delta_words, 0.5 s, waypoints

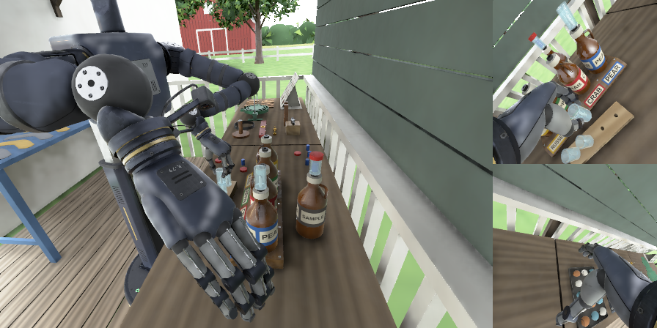R -51 236 192, 0 100 0, 76 0 -65, 96, tips 15 -26 115, 21 120 115, 4 120 116, -13 121 113, -28 116 93. L -118 407 693, 0 100 0, -89 0 45, 24, tips 15 -28 124, 24 -66 125, 6 -67 125, -10 -41 57, -22 -41 51. Base. Camera 583, -3 48 88, 100 6 0

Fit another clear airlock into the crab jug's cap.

R right 0t500500500i500500500m500500500r500500500l500501499 L right 77 up 115 near 41 tipaway 0 close 14t503475492i497514495m500512496r500498499l501501500 B500500500
